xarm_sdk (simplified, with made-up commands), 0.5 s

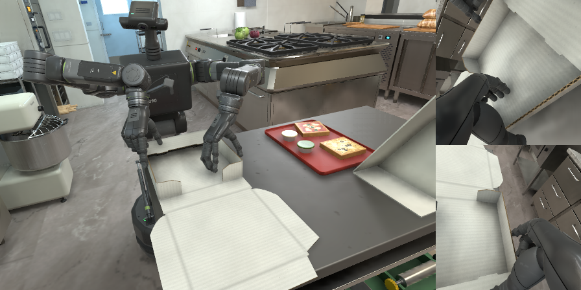R 583 -110 905, 0 20 -98, 85 -52 -10, 71, tips 15 -12 122, 15 104 124, 6 44 74, -10 40 66, -22 39 60. L 677 84 880, 27 24 -93, -8 97 22, 77, tips 15 -1 124, 21 -93 126, 4 -93 125, -12 -93 122, -27 -93 108. Base. Camera 1316 -151 1279, -84 28 -46, 35 94 -6
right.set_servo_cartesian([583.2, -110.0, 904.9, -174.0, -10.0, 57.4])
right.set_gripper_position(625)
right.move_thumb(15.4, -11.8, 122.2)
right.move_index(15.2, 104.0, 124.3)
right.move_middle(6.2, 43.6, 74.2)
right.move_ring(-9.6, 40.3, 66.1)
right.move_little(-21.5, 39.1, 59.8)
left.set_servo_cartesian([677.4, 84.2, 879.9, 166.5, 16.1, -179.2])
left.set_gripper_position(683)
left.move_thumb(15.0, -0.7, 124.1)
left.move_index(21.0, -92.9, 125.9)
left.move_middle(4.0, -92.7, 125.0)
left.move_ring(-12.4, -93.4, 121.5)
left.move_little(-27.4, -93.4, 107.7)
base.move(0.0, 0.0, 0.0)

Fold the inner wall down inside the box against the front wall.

right.set_servo_cartesian([583.7, -111.8, 897.3, -175.1, -9.6, 57.6])
right.set_gripper_position(492)
right.move_thumb(11.6, -6.1, 123.0)
right.move_index(15.2, 105.7, 123.5)
right.move_middle(6.2, 43.8, 74.2)
right.move_ring(-9.6, 40.2, 65.9)
right.move_little(-21.1, 39.1, 59.5)
left.set_servo_cartesian([674.1, 86.0, 918.2, 166.5, 15.6, -177.7])
left.set_gripper_position(578)
left.move_thumb(15.0, -6.7, 124.1)
left.move_index(20.9, -86.5, 125.1)
left.move_middle(4.0, -87.7, 125.0)
left.move_ring(-12.4, -88.4, 121.5)
left.move_little(-27.4, -88.4, 108.7)
base.move(-0.1, 0.0, 0.0)
